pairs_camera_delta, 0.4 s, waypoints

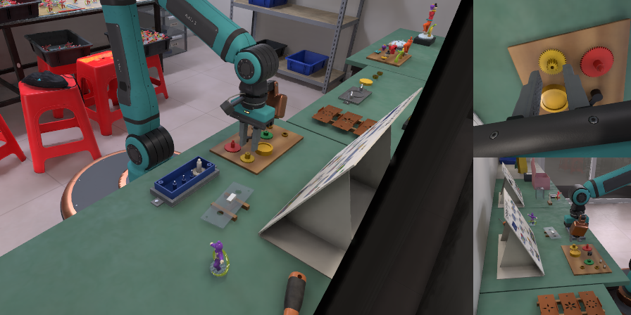R 33 -37 954, -6 82 57, -79 -39 47, 28. Camera 570, 6 -82 -57

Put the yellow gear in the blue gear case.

position x=-2 y=+25 z=+17
